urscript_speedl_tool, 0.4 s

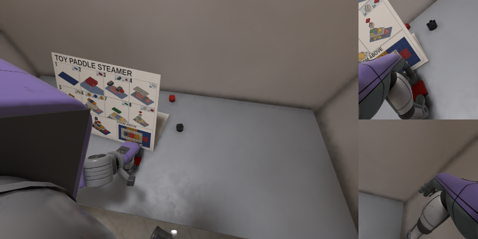R 381 15 204, 0 100 0, 50 0 87, 96, tips 15 -12 123, 21 106 124, 4 106 125, -13 107 122. L -166 615 236, 0 100 0, -25 0 -97, 15, tips 17 -25 107, 18 -67 108, 7 -43 70, -10 -41 62. Base. Head 30 55. Camera 614, 0 82 57, 100 0 0

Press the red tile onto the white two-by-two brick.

speedl(in_tool([0.000, 0.000, 0.000, 0.00, 0.00, 0.00]), a=5) # right
rq_move(0) # right
set_thumb([0.000, 0.000, 0.000]) # right
set_index([0.000, 0.000, 0.000]) # right
set_middle([0.000, 0.000, 0.000]) # right
set_ring([0.000, 0.000, 0.000]) # right
speedl(in_tool([-0.002, 0.001, -0.005, 0.00, 0.00, 0.00]), a=5) # left
rq_move(254) # left
set_thumb([0.000, -0.007, -0.002]) # left
set_index([0.001, 0.009, -0.004]) # left
set_middle([0.000, 0.000, -0.009]) # left
set_ring([0.000, -0.003, -0.008]) # left
set_base([0.000, 0.000, 0.000])
set_head([0.00, 0.00])
